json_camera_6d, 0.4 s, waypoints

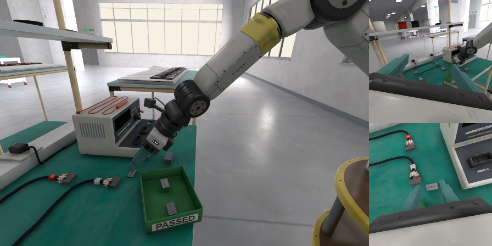R -149 117 538, -64 68 35, 11 -37 92, 47. L 124 23 55, -81 -17 56, 56 5 83, 110. Camera 365, 3 -93 -37
{"right": {"position": [-0.149, 0.117, 0.538], "rotation": [-0.759, -0.631, -0.161, 0.111, -0.369, 0.923], "gripper": 0.047}, "left": {"position": [0.124, 0.023, 0.055], "rotation": [0.169, -0.984, -0.051, 0.556, 0.052, 0.829], "gripper": 0.110}}

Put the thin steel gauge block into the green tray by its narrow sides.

{"right": {"position": [-0.169, 0.148, 0.554], "rotation": [-0.754, -0.638, -0.156, 0.119, -0.367, 0.922], "gripper": 0.047}, "left": {"position": [0.124, 0.023, 0.054], "rotation": [0.170, -0.984, -0.051, 0.556, 0.053, 0.830], "gripper": 0.110}}
